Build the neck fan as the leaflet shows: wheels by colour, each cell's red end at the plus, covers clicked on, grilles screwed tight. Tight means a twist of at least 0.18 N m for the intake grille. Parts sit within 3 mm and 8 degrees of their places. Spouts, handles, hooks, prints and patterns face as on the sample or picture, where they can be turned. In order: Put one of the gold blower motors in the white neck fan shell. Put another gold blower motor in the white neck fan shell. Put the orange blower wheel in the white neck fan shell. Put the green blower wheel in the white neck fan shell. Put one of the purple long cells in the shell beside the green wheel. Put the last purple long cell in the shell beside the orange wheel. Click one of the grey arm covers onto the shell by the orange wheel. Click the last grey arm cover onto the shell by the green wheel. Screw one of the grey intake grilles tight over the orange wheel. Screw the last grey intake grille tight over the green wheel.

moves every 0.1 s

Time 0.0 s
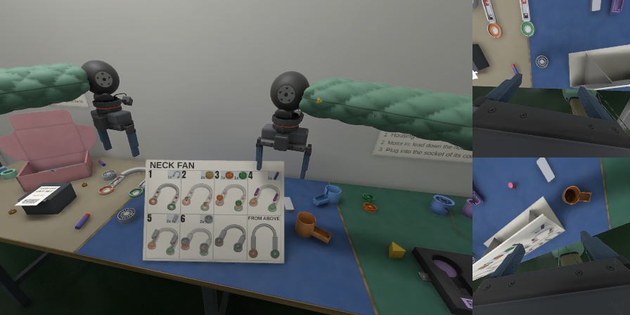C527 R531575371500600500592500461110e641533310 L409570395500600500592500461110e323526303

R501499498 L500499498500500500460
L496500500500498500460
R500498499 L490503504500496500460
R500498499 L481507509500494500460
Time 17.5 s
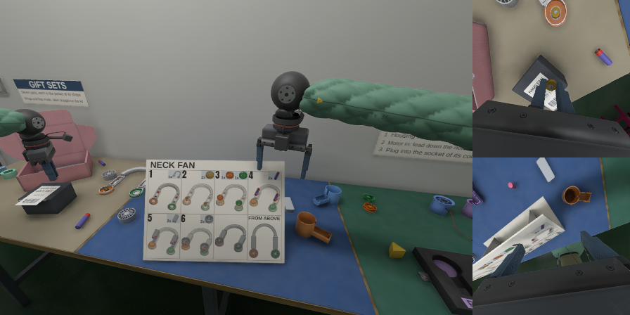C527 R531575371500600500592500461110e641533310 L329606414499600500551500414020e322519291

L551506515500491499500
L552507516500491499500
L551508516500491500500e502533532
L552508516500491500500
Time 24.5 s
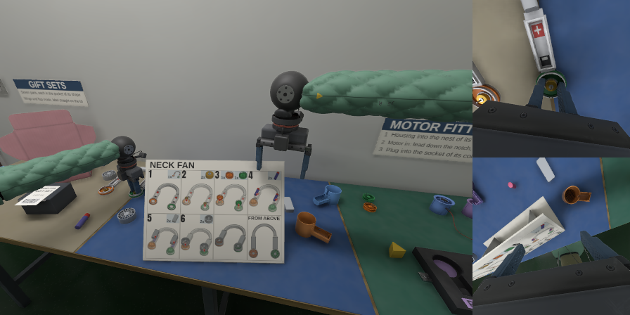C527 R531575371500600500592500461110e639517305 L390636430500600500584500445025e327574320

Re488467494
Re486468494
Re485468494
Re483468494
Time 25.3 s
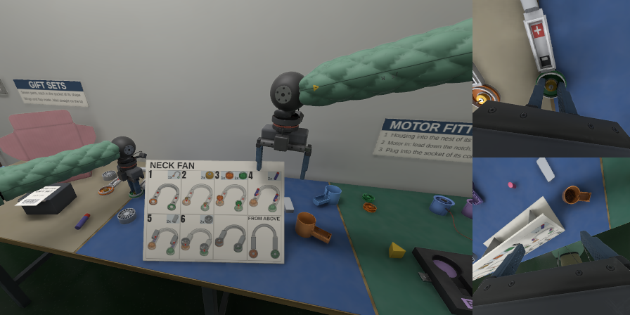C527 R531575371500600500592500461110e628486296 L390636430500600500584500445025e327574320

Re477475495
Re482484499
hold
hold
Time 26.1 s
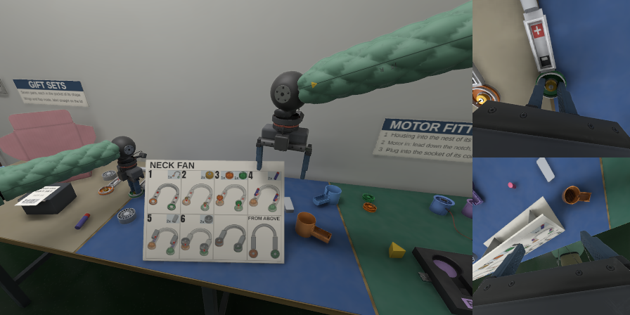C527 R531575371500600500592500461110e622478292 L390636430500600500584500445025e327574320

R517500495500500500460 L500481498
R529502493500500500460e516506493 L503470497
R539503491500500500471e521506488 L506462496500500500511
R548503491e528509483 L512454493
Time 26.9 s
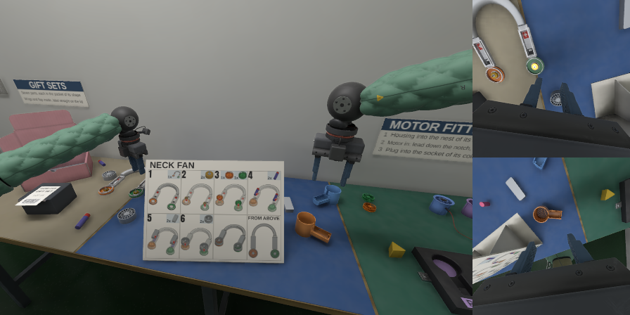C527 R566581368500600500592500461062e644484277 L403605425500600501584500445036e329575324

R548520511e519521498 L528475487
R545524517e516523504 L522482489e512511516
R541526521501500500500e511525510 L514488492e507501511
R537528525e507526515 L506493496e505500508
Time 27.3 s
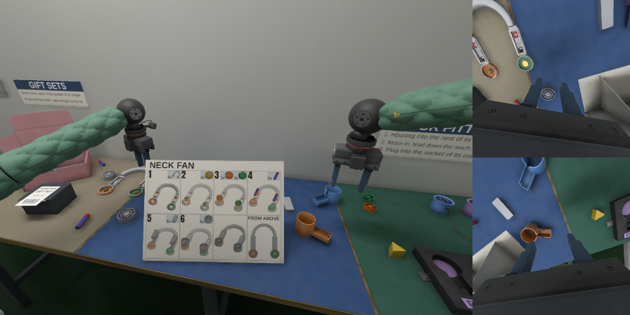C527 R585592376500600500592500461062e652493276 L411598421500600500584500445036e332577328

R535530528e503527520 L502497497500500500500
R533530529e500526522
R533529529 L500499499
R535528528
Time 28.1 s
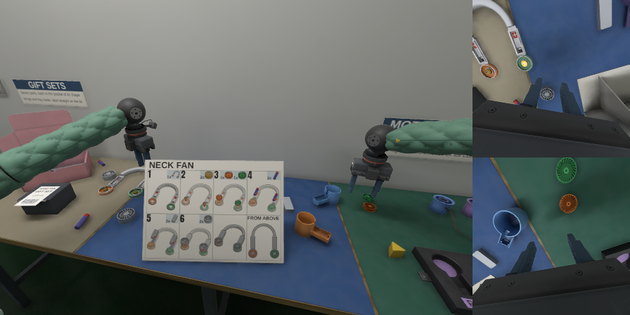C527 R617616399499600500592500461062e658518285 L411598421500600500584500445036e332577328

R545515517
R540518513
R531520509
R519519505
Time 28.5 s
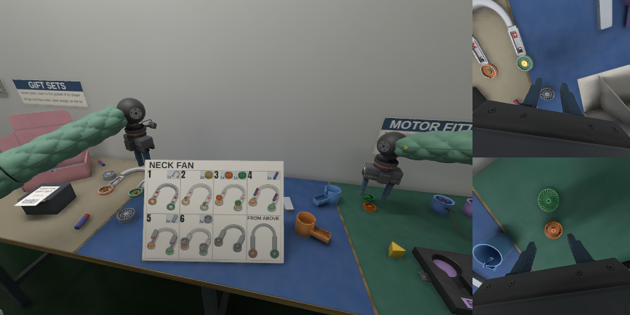C527 R633624405500600500592500461062e660527287 L411598421500600500584500445036e332576328

R508514501e495511511
R501508499
hold
hold
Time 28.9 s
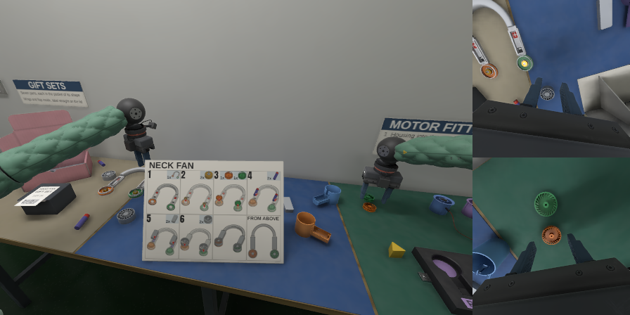C527 R633628405500600500592500461062e660528288 L411598421500600500584500445036e332576328

hold
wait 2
R501498498
R501497497 L501498499
hold
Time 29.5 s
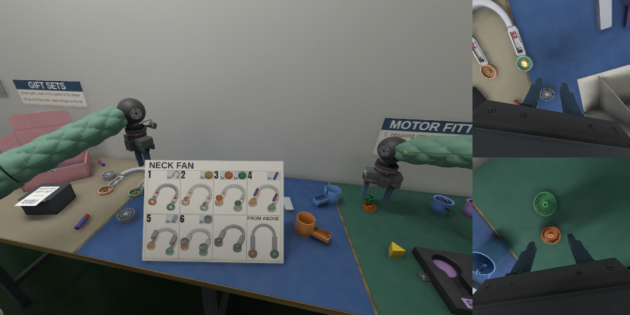C527 R634627405500600500592500461062e660528287 L412598421500600500584500445036e332577328

hold
hold
R500504499500500500494 L500499498
R499511499
R500517499
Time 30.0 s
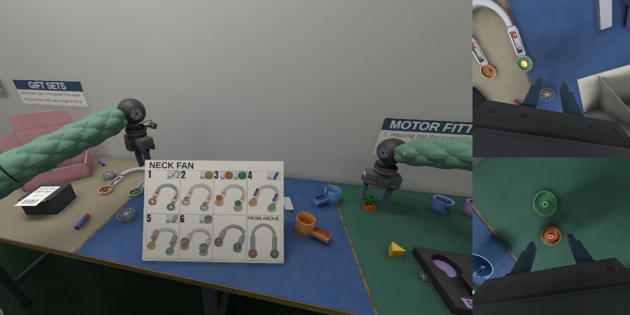C527 R633630405500600500592500461062e660530288 L412599421500600500584500445036e332577328

R500519500
R500516499
R500511499
R501504499500500500496
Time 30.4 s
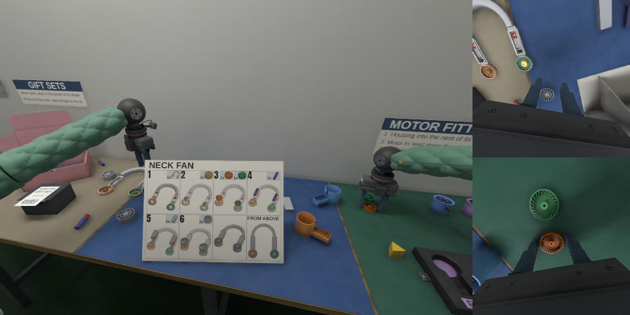C527 R633637405500600500592500461056e660533289 L412599421500600500584500445036e332577328

hold
hold
R500499498500500500494
hold
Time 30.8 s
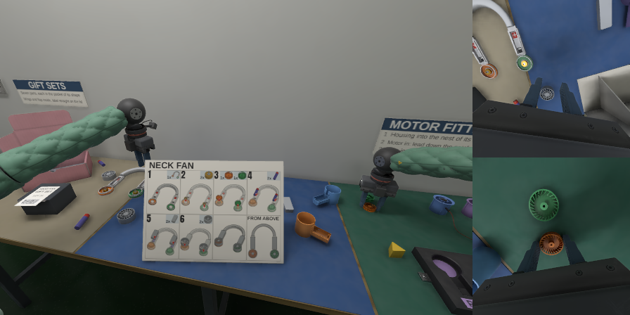C527 R633638405500600500592500461046e660534290 L412599421500600500584500445036e332577328

R500499499500500500494
R500498499
R500498499501500500494
hold
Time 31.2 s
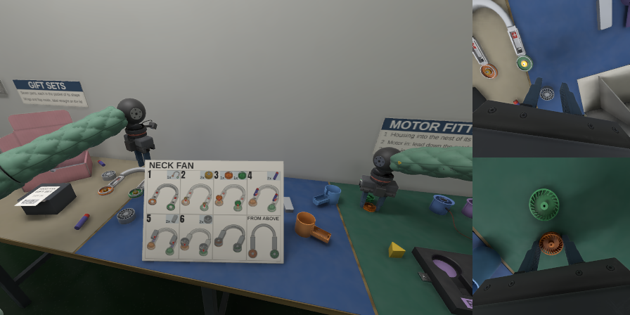C527 R633638405500600500592500461043e660534290 L412599421500600500584500445036e332577328

R501498498500500500494
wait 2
R500499499
hold
R500497499
R501490499
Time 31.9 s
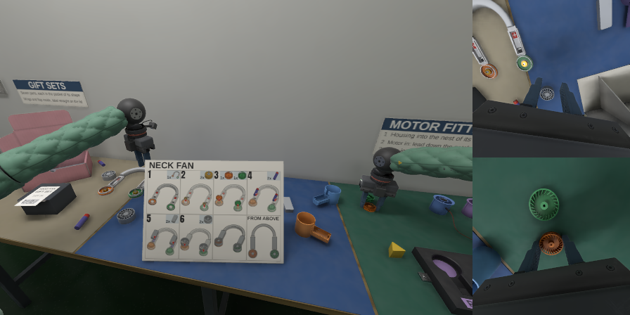C527 R633637405500600500592500461043e660534289 L412599421500600500584500445036e332577328

R500481499e495495504
R496469499e494488503
R489460499e493485503
R476456500e489482506
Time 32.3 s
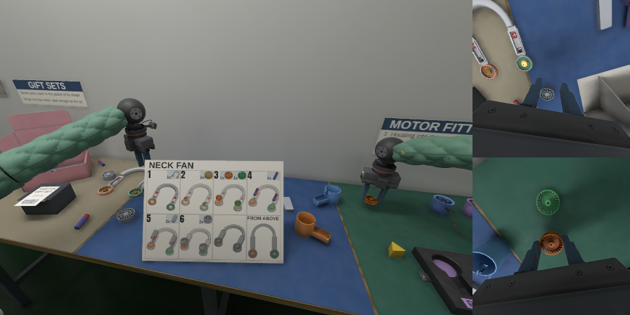C527 R631626405500600500592500461043e659527288 L411598421500600500584500445036e332577328

R465459500e485483511
R455464501e481483515
R452472501e479487518
R448476502e477489520
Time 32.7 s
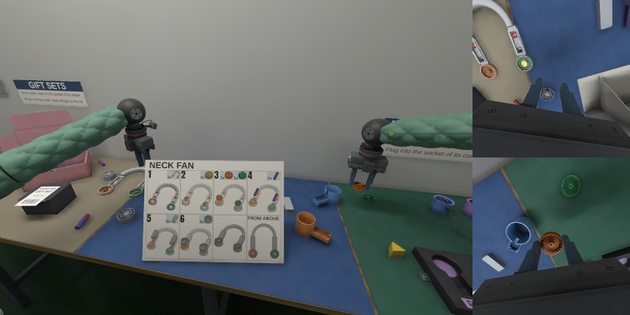C527 R613611406500600500592500461043e654517291 L412598421500600500584500445036e332577328

R448479502e475491522
R446481502e473492524
R446483502e473494524
R445484502e471494524
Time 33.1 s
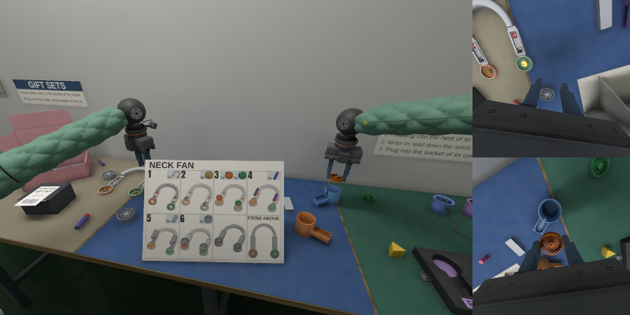C527 R591603408500600500592500461043e644512298 L412599421500600500584500445036e332577328

R444484502e468494525
R445485502e467496525
R446485503e467497524
R446486503e465498524
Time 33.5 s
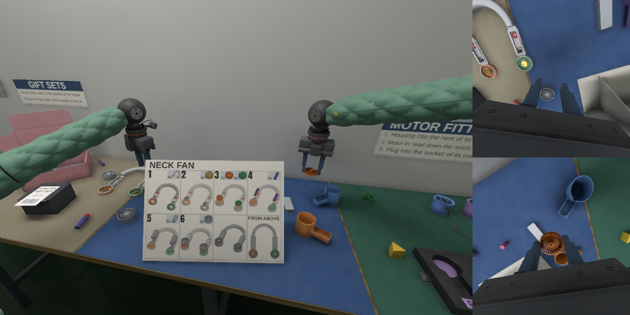C527 R567597409500600500592500461043e632507306 L412599421500600500584500445036e332577328

R445485503e463498524
R444485503e461499524
R445486503e460500524
R446488505e458502524
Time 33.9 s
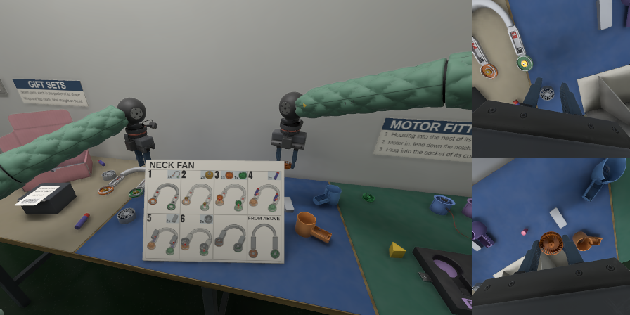C527 R543592412500600500592500461043e618503313 L412598420500600500584500445036e333577328

R445489506e455504524
R445491508e453507525
R447493509e453510524
R451495509e454512522
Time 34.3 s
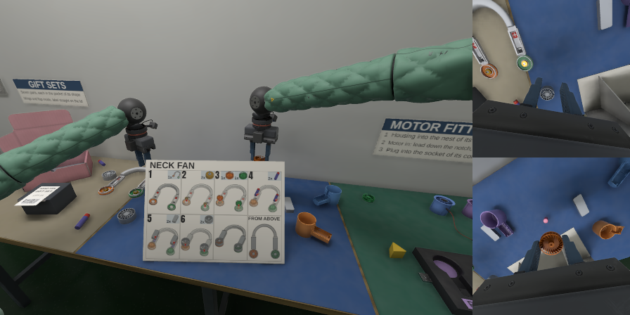C527 R519589416500600499592500461043e600503321 L412599420500600500584500445036e333577328

R458497508e459513519
R470498506e468512515
R482499502
R492500499
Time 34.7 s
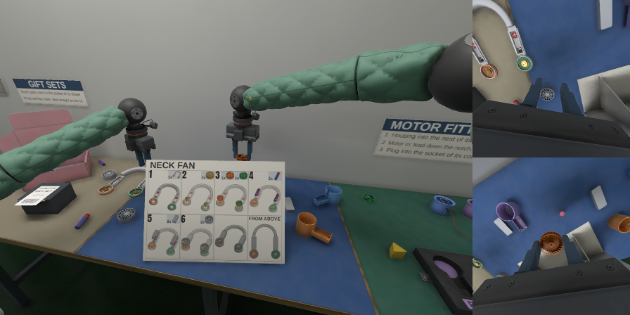C527 R506589419500600500592500461043e589505326 L413599420500600500584500445036e333577328

hold
hold
R501498499
L500498499
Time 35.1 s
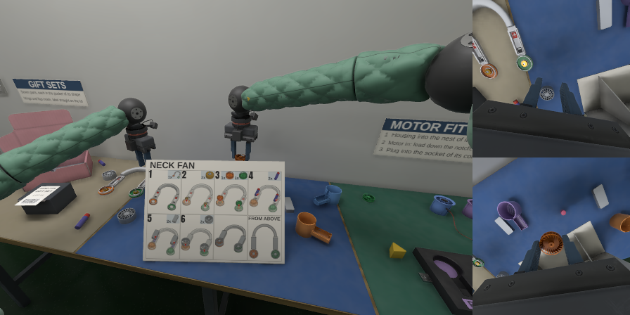C527 R505589419500600500592500461043e589505326 L413599420500600500584500445036e333577328

B500502501
B501507502
B503512504
B504516506
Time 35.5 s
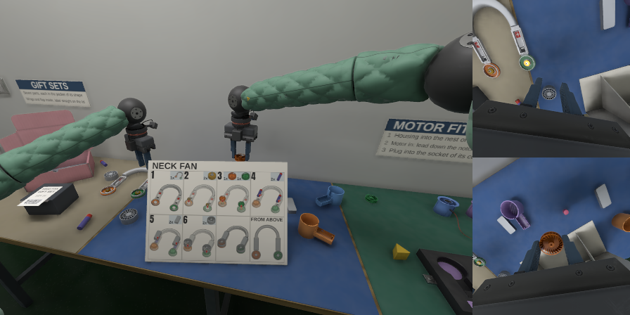C527 R504588419500600500592500461043e588505327 L412598421500600500584500445036e332577328

B504520508
B504525509
B506530511
B507533513
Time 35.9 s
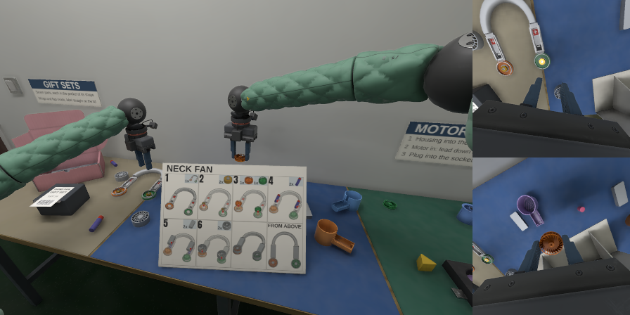C527 R504588419500600500592500461043e588505327 L412598421500600500584500445036e333577328

R500499499 B507536514
B507538515
B508542516
B508544517
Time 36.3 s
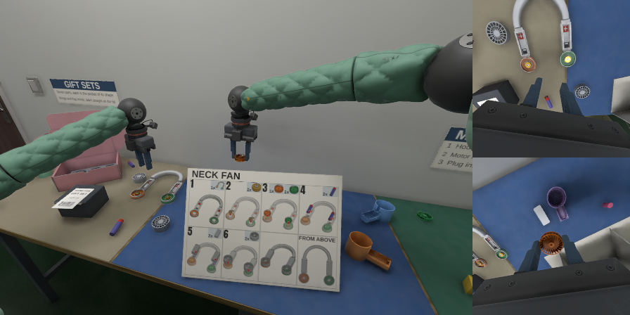C527 R504589419500600500592500461043e588505326 L412598420500600500584500445036e333577328

B508545517
B508546518
B508545518
B509546518
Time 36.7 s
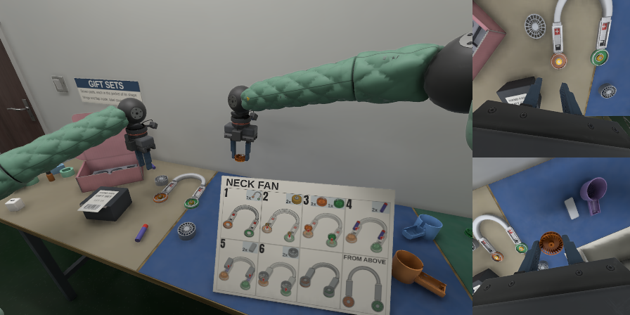C527 R505589419500600500592500461043e589505326 L413599420500600500584500445036e333577328

B509546518
B508545517
B508543517
B508540516
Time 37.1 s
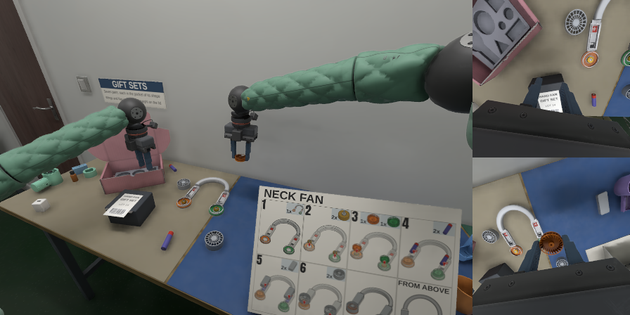C527 R505589419500600500592500461043e589505326 L413599420500600500584500445036e333577328

B507537515
B506534513
B506531512
B506528510
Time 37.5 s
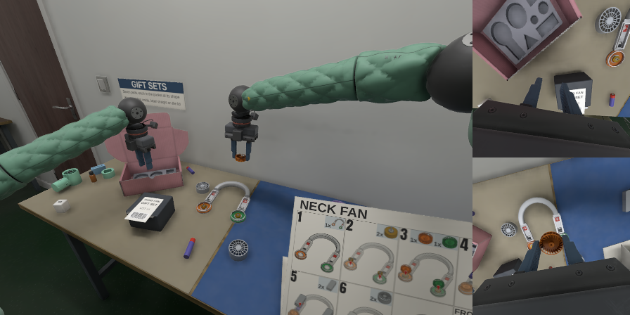C527 R505589419500600500592500461043e589505326 L413598420500600500584500445036e334577328

B505524509
B503519507
B502514506
B502509504
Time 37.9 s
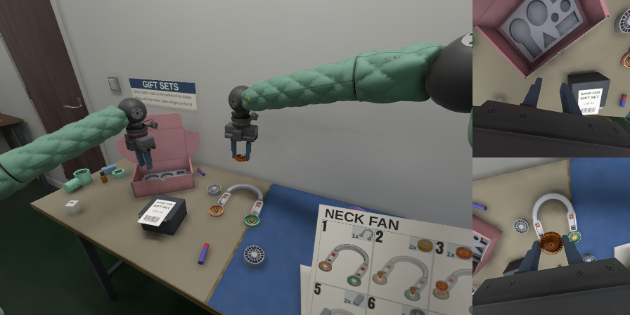C527 R505589418500600500592500461043e590505325 L413599420500600500584500445036e334577327

B501504502
hold
hold
hold
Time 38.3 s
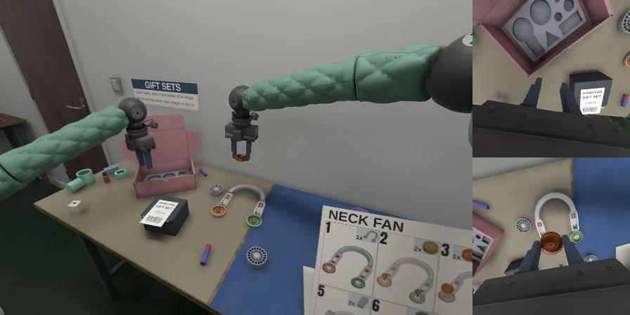C527 R505589419500600500592500461043e589505326 L413598420500600500584500445036e333577328

hold
R496505495
R492512491
R486521486
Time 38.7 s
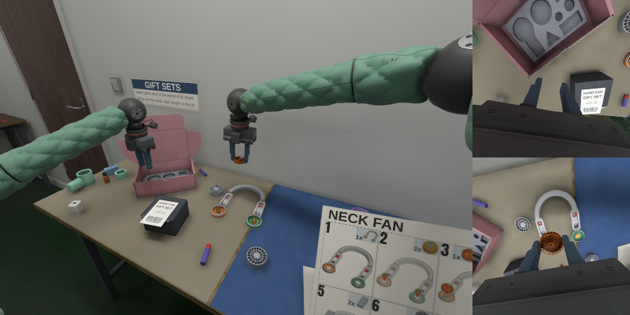C527 R503591417500600500592500461043e588506327 L413599420500600500584500445036e333577328

R482528483
R477536479e483517511
R474541476e480518512
R474542476e480521512
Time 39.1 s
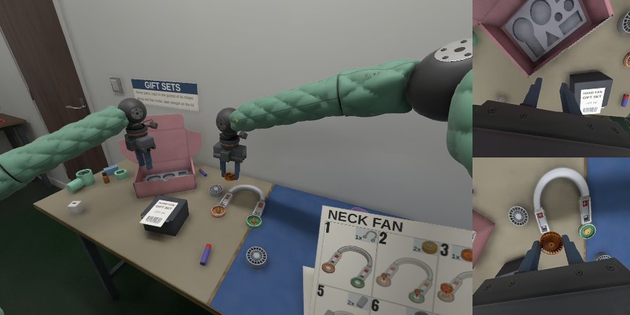C527 R493607409500600500592500461043e584509329 L413599420500600500584500445036e333577328

R476543478e480525513
R481541482e481525512
R486535486
R492526491 L501498498
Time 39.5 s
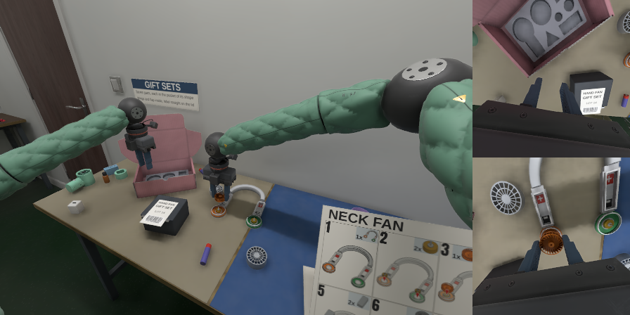C527 R485624402500600500592500461043e578516333 L413598420500600500584500445036e334577328

R497517496
R501506499
R501501498
hold
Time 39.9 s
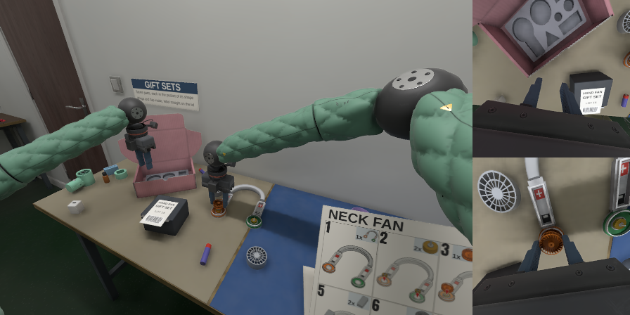C527 R484629401500600500592500461043e577519334 L413598420500600500584500445036e333577328

R500498499
R500498499
R499499496
R499500494
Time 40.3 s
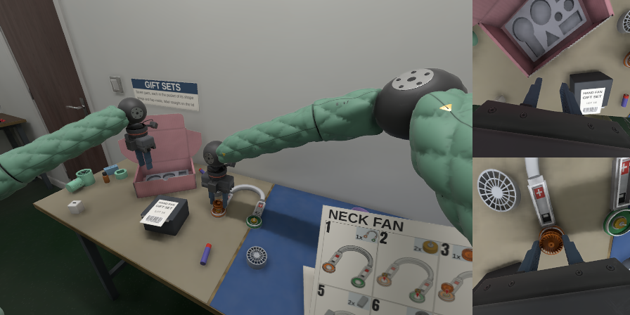C527 R484630401500600500592500461043e577519334 L413598420500600500584500445036e334577328

R499501495
R500502497
hold
hold
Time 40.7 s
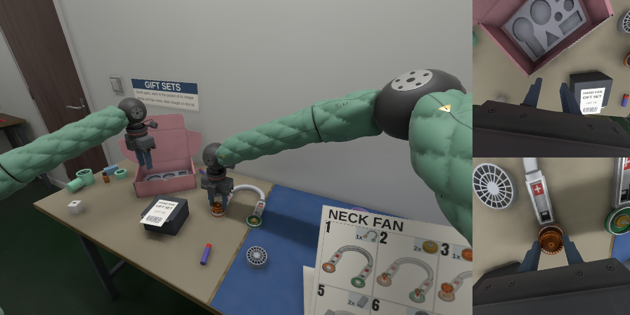C527 R483631400500600500592500461043e577519334 L413598420500600500584500445036e334577328

hold
R500499499
R500500499
R501501498
R501501498
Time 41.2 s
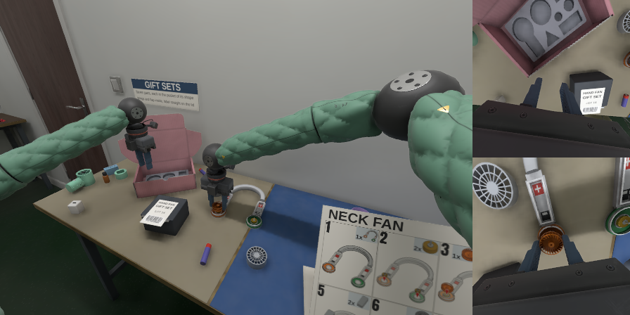C527 R483631400500600500592500461043e577519334 L413598420500600500584500445036e334577328

R501502499
R500504499
R500506499
R500510499
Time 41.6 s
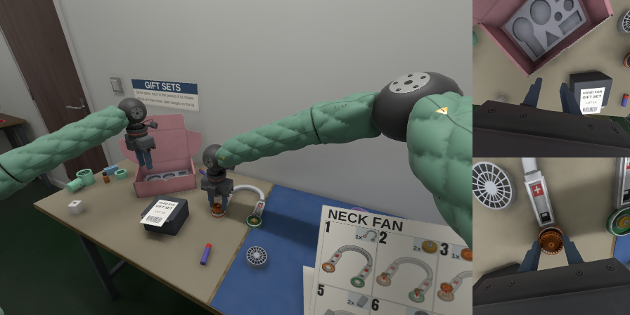C527 R483632400500600500592500461043e577520335 L413598420500600500584500445036e333577329

R501513499
R501513499
hold
hold
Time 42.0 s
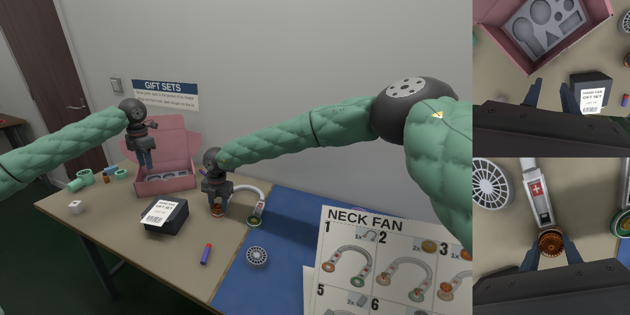C527 R483634400500600500592500461042e577522336 L413598421500600500584500445036e334578329

R501507499
hold
hold
R501509499
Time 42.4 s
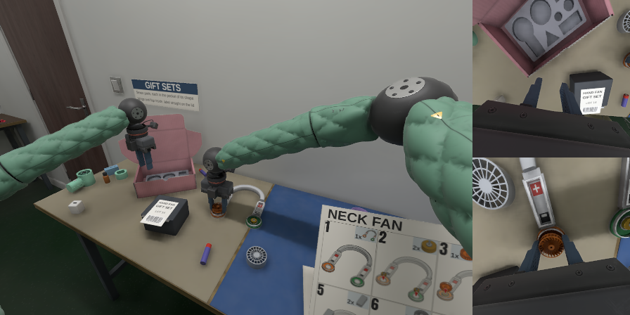C527 R483635400500600500592500461042e577522336 L413598421500600500584500445036e334578329

R501512499
hold
hold
hold
R501509499
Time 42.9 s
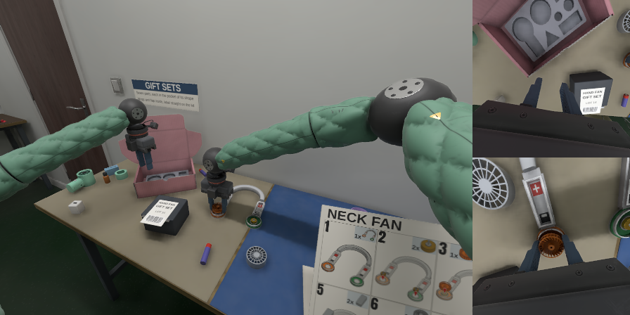C527 R483635401500600500592500461042e576522336 L413598421500600500584500445036e334578330

R501507499
R501504499e493506503
R501501499
R501498499
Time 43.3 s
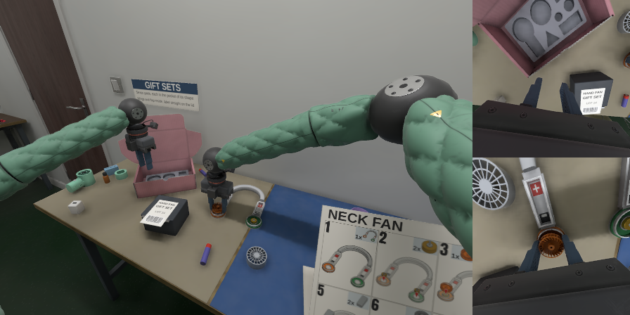C527 R483635400500600500592500461042e576521335 L413599421500600500584500445036e334578329

R501496499
hold
R501496498
hold
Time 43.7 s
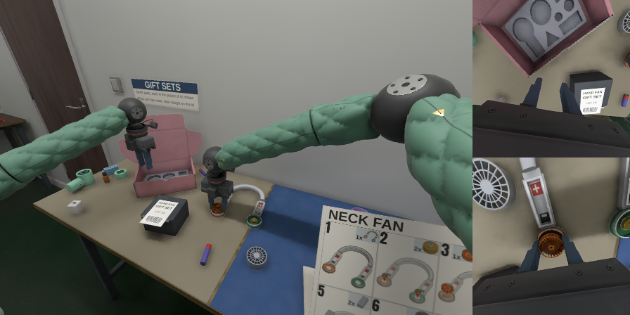C527 R483634400500600500592500461042e577521335 L413598420500600500584500445036e333577328

hold
hold
R500501499500500499490
R500502499500500500510
R501501498
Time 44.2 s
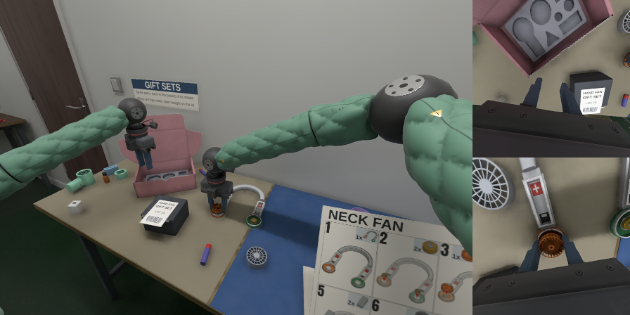C527 R483635400500600500592500461042e576521335 L413598420500600500584500445036e334577328

hold
R501500499
R500498499
R500489499
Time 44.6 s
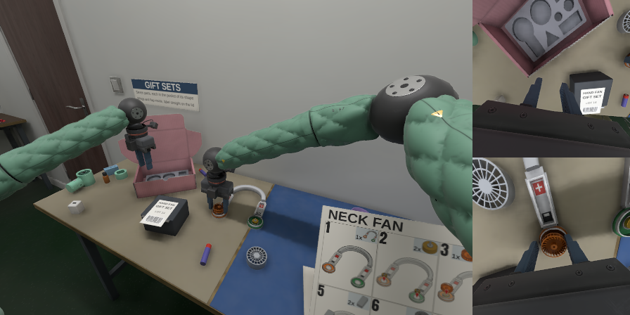C527 R483634400500600500592500461052e576521335 L413599420500600500584500445036e334577328

R500479499
R501479499
R501487498
hold
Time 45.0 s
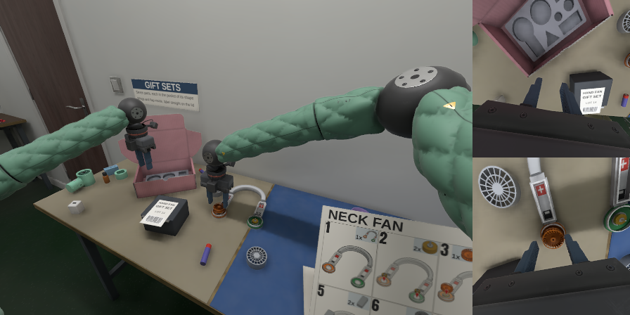C527 R483628400500600500592500461052e578518334 L413598420500600500584500445036e333577328

R500498499
R500498499500500500460
R500498499501500500460
R501498498501500500460
